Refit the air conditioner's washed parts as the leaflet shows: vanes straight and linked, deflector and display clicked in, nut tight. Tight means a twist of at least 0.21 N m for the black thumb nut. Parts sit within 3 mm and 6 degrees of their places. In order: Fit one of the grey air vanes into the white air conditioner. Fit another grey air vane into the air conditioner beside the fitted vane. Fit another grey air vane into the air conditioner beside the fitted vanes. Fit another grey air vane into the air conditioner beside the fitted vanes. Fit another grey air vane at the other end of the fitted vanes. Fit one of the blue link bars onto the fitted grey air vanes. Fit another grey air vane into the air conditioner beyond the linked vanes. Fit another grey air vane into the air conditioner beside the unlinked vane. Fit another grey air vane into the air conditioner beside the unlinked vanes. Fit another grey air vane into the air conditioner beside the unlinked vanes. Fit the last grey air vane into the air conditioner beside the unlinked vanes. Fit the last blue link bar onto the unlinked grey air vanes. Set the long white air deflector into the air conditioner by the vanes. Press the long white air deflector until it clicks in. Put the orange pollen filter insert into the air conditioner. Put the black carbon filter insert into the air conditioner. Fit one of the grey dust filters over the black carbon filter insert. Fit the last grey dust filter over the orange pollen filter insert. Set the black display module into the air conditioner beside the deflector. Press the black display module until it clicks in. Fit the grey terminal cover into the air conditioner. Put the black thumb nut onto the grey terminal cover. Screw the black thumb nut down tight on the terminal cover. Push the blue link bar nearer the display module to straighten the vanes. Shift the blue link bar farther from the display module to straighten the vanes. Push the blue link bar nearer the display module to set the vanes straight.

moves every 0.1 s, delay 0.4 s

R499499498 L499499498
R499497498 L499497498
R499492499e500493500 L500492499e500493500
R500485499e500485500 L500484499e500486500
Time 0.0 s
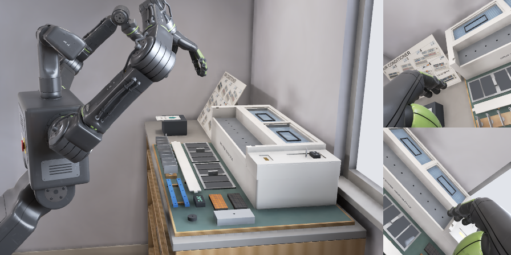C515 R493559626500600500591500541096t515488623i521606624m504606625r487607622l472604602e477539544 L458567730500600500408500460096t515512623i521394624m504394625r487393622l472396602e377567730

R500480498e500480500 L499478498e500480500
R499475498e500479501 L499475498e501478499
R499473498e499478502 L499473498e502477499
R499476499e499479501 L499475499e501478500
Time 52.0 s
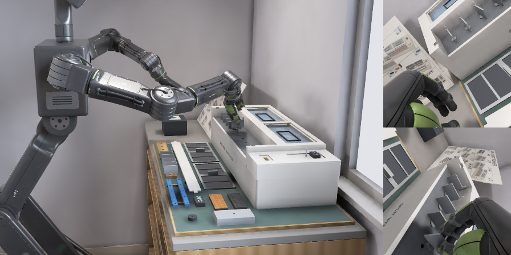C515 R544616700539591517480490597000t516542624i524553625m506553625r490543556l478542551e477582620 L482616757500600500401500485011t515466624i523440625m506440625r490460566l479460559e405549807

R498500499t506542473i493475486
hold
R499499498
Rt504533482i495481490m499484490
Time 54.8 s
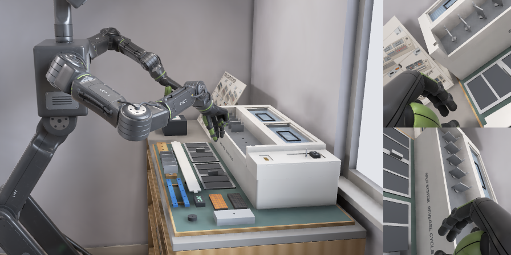C515 R522621660526597498545490589020t515530624i524565625m506564625r490540566l479539560e459587576 L482616757500600500401500485011t515466624i523440625m506440625r490460566l479460559e405548807

R481513466503518503500
R481513467504517503500
R481513467504517503500
R481514466504518503500
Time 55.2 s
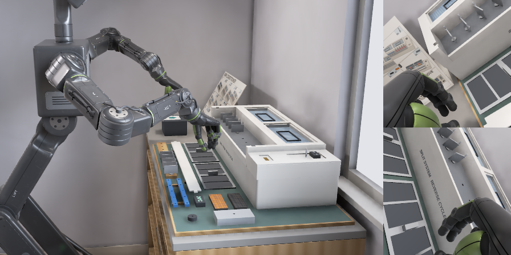C515 R515626646520598496565490576020t515530624i524565625m506564625r490540566l479539560e447587565 L482616757500600500401500485011t515466624i523440625m506440625r490460566l479460559e405548807

R481515467504518502500
R481516467504517501500
R481517468504517501500
R482518470504516501500
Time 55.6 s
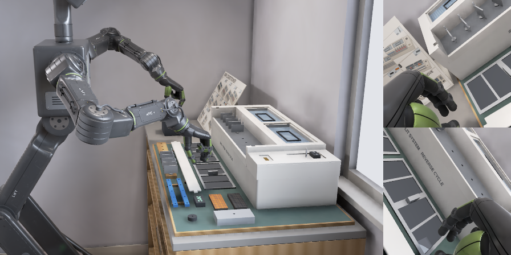C515 R506633630513599498585490552020t515530624i524565625m506564625r490540566l479539560e435583555 L482616757500600500401500485011t515466624i523440625m506440625r490460566l479460559e405548807

R486518477503512501500
R490516484502507501500
R495510491
R498503497500501500500
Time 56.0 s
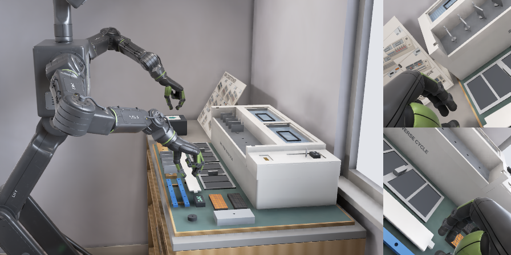C515 R499639617511599501595489531020t515530624i524565625m506564625r490540566l479539560e424575549 L482616757500600500401500485011t515466624i523440625m506440625r490460566l479460559e405548807

hold
hold
L499499500
hold
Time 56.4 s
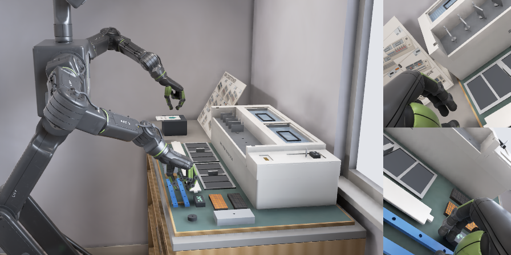C515 R494647608510599503598490515020t515530624i524565625m506564625r490540566l479539560e420571547 L482616757500600500401500485011t515466624i523440625m506440625r490460566l479460559e405548807

R499499501
R499499502
hold
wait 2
R500504503
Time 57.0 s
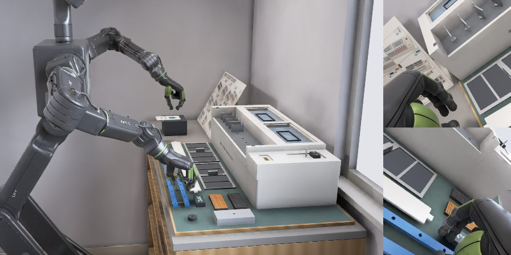C515 R494647607510599503598490515020t515530624i524565625m506564625r490540566l479539560e420571547 L482616757500600500401500485011t515466624i523440625m506440625r490460566l479460559e405548807

R501509506499500499500
R500512506
R499511503t500504500i500495500m500495500
R499507501
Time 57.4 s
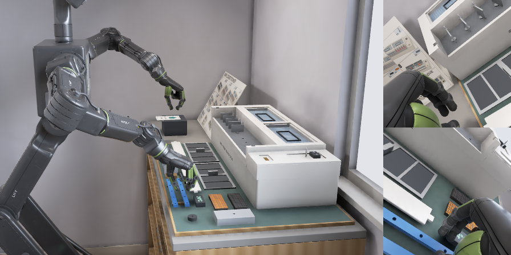C515 R494647608510599503598490515020t515530624i524565625m506564625r490540566l479539560e421572547 L482616757500600500401500485011t515466624i523440625m506440625r490460566l479460559e405548807

R499502500i500495500m500495500
R500500500t500503500i500495500m500495500
Rt500503499i499498499m500498499
Rt501512496i499495498m500496497r500500497l501501498
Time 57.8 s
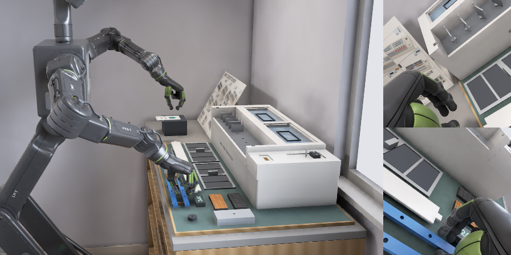C515 R495653610510599502598489515016t515531624i524562626m506562625r490540566l479539560e422577549 L482616757500600500401500485011t515466624i523440625m506440625r490460566l479460559e405548807

R499498500t502520493i498492497m500493496
R499489500t502520493i498491497m500492496r500500497l501500497
R501478503i498490496m499490496r500500497l500500497
R506470515r500500497
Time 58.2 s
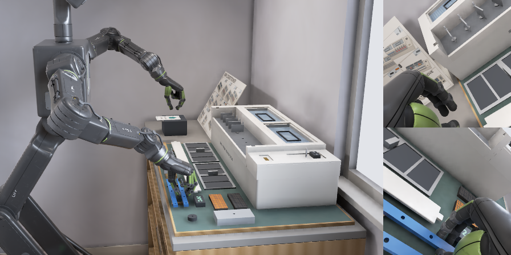C515 R495653610511599502598489515011t515533624i524559625m506559625r490540566l479539560e422578549 L482616757500600500401500485011t515466624i523440625m506440625r490460566l479460559e405548807

R512466526r500500497l500500498
R516468535t502519493r500500497l500501498e524521513
R518472540
R520476542r500501498l500501498
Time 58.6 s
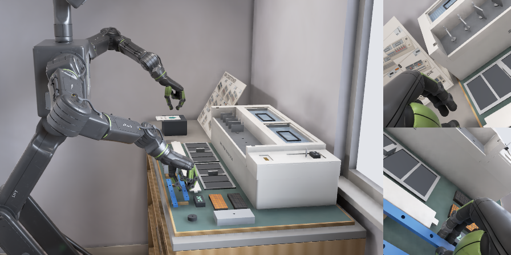C515 R495647611511599502598489515009t515535624i523559625m506558625r490540562l479540556e422576548 L482616757500600500401500485011t515466624i523440625m506440625r490460566l479460559e405548807

R521478543
R520480543r500501498l500501498
R520481544
R520482544e538511541
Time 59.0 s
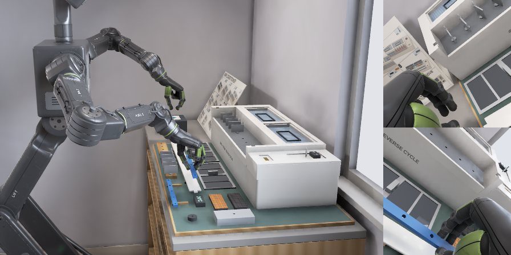C515 R503634627510599502598489515009t515535624i523558625m506558625r490540559l479541554e431584554 L482616757500600500401500485011t515466624i523440625m506440625r490460566l479460559e405548807

R521483544m500491496r499502499e536506542
R521485544e533503544
R520486544
R521485545
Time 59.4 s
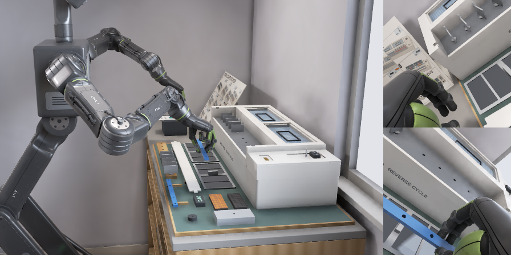C515 R511627644510599502598490515009t515535624i523558625m506558625r490541557l478541552e448595570 L482616757500600500401500485011t515466624i523440625m506440625r490460566l479460559e405548807

R521486545
R521487544
R521487544
R521488544
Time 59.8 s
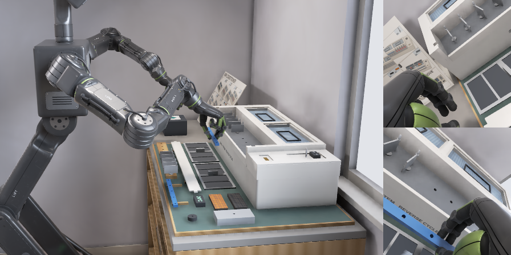C515 R521620666510600502598490515009t515535624i523558625m506558625r490543556l478542551e463596589 L482616757500600500401500485011t515466624i523440625m506440625r490460566l479460559e405548807

R522489544501500499500e512484546
R522491544e509481547
R522491544
R522493544
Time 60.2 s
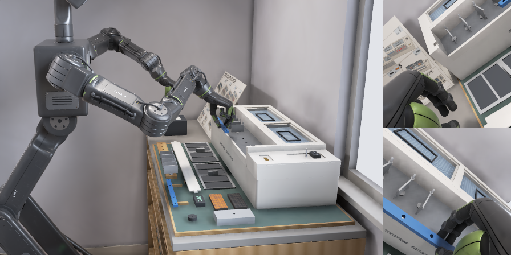C515 R531615686509600502598490515009t515535624i523558625m506558625r490543556l478542551e472593611 L482616757500600500401500485011t515466624i523440625m506440625r490460566l479460559e405548807

R520497542e499472549
R516502532e498472538
R512504519e496481527
R506503508e496492514
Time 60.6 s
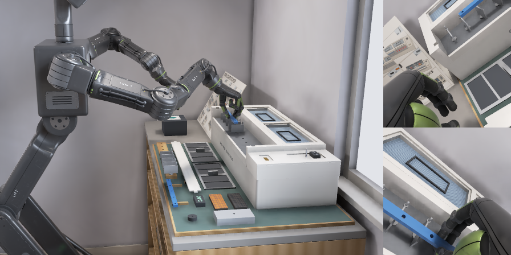C515 R540611707509600502598491515009t515535624i523558625m506558625r490543556l478542551e475585632 L482616757500600500401500485011t515466624i523440625m506440625r490460566l479460559e405548807

hold
hold
hold
hold
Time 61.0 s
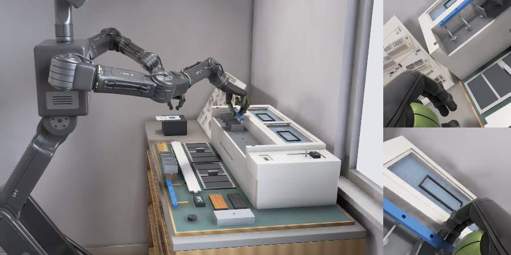C515 R546613720509600502598491515009t515535624i523558625m506558625r490543556l478542551e474575649 L482616757500600500401500485011t515466624i523440625m506440625r490460566l479460559e405548807

Rt501520493i499491497
R498500498
R498500497
R499499497
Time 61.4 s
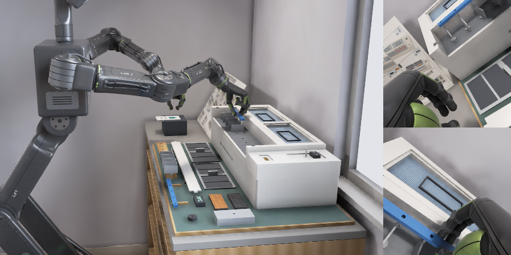C515 R547613720510599503598490515009t515534624i523558625m506558625r490543556l478542551e474574650 L482616757500600500401500485011t515466624i523440625m506440625r490460566l479460559e405548807

hold
hold
hold
R499498499500500501500
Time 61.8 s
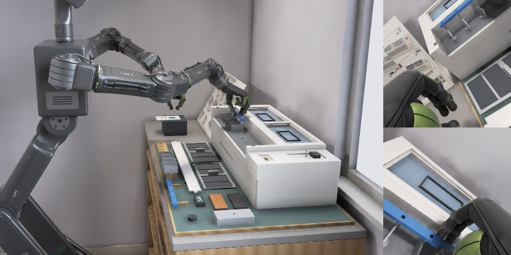C515 R546613720510599503598490515009t515535624i524559625m506558625r490543556l478542551e474575650 L482616757500600500401500485011t515466624i523440625m506440625r490460566l479460559e405548807

R499497499500499502500
R500498500500498502500e500491505
R500500500500499502500e500490507
hold
hold
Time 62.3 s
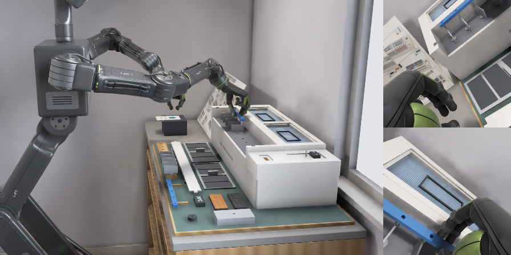C515 R547613720509600503598491515009t515535624i524559625m506558625r490543556l478542551e474574650 L482616757500600500401500485011t515466624i523440625m506440625r490460566l479460559e405548807

hold
hold
hold
R499498497
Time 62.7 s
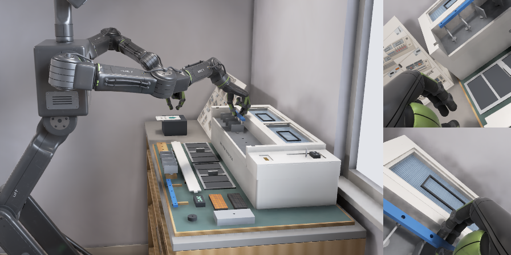C515 R547613720506600502598493517009t515535624i524559625m506558625r490543556l478542551e474572651 L482616757500600500401500485011t515466624i523440625m506440625r490460566l479460559e405548807

hold
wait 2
R498499499499499501500
R498499500498499501500
R498498500498500500500e499492508
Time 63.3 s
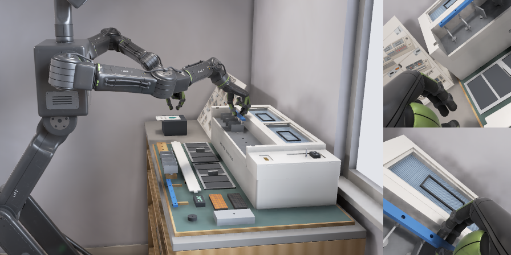C515 R547613720506600502598493517009t515535624i524559625m506558625r490543556l478542551e474572651 L482616757500600500401500485011t515466624i523440625m506440625r490460566l479460559e405548807

R498498499498500499500e500492505
hold
R499498498500500500500
R499499498
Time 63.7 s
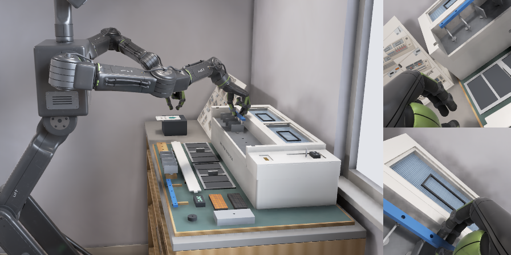C515 R547613720505600501598495518009t515535624i524559625m506558625r490543556l478542551e474571652 L482616757500600500401500485011t515466624i523440625m506440625r490460566l479460559e405548807

R498500499
R498501499e500496503
Re500494502
hold
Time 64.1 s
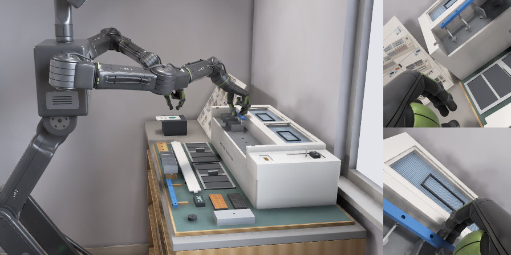C515 R547613720506600499598494518009t515535624i524559625m506558625r490543556l478542551e474569652 L482616757500600500401500485011t515466624i523440625m506440625r490460566l479460559e405548807

R499500498
Re499497502
hold
R499499498
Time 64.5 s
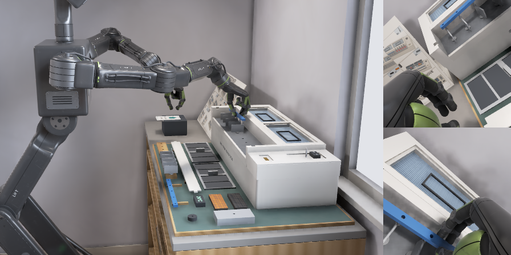C515 R547614720506600499598494518009t515535624i524559625m506558625r490543556l478542551e474568652 L482616757500600500401500485011t515466624i523440625m506440625r490460566l479460559e405548807

R498500498
hold
R499499498
R499500498
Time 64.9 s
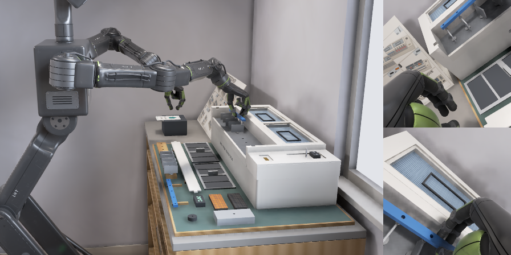C515 R547614720506600499598494518009t515535624i524559625m506558625r490543556l478542551e474567652 L482616757500600500401500485011t515466624i523440625m506440625r490460566l479460559e405548807

hold
R498500499
R498499500
R498500500
